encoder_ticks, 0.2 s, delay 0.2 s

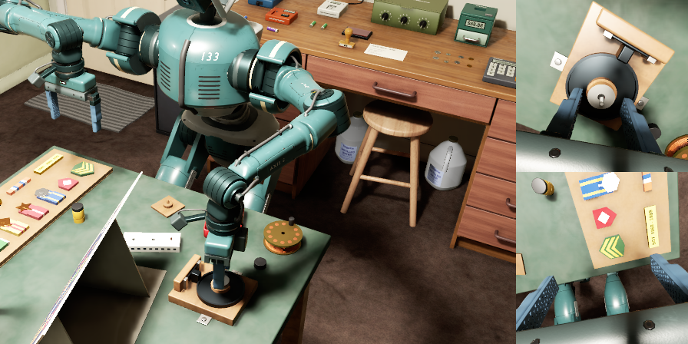R joints 115 42 -91 111 -67 98 -110, 390 -147 961, 0 0 -100, 0 -100 0, 110. L joints 109 42 -118 67 109 -82 126, 570 339 847, 1 0 -100, -96 -28 -1, 46. Torso joints 244. Base. Camera 1350 741 1707, -75 -33 -57, -43 90 5
3353,2522,1013,3306,1284,3161,801,110,3292,2526,701,2808,3292,1120,3480,46,244,0,0,2048

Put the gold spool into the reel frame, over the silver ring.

3352,2522,1012,3307,1283,3160,801,110,3387,2639,686,2988,3271,1085,3550,100,244,0,0,2048
